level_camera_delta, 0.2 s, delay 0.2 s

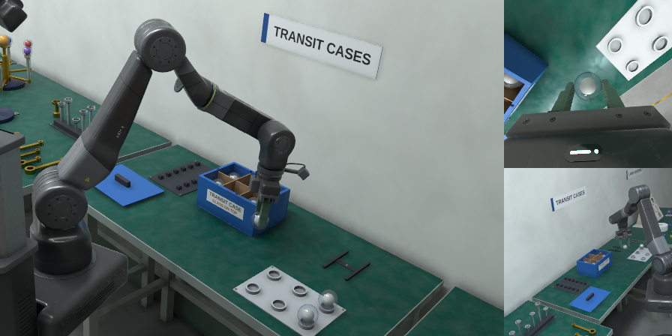R 110 792 1329, -7 100 -4, 12 -3 -99, 49. Base. Camera 1729, 5 44 90, 99 -11 0

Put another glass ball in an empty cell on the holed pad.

R471479598500500500494
